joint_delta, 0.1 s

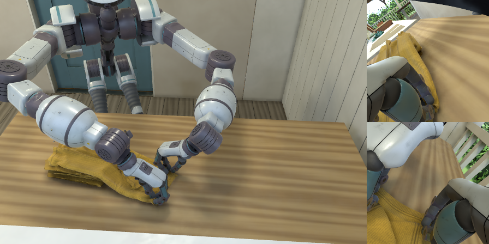R joints 134 28 -109 75 105 -39 -8, 926 -26 22, 0 1 -100, 64 77 1, 0, tips 23 53 149, 30 68 152, 6 72 153. L joints 119 25 -83 61 123 -92 -93, 826 68 21, -4 -6 -100, 63 77 -7, 0, tips 22 -50 150, 30 -70 153, 6 -72 153. Torso joints 271. Base. Camera 1644 -183 944, -73 27 -63, 34 94 0

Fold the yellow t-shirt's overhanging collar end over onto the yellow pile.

R501502500503499500501500t500504499i500497499m500497500 L499501501505499503503501t501494499i500506499m500502500 B500500500
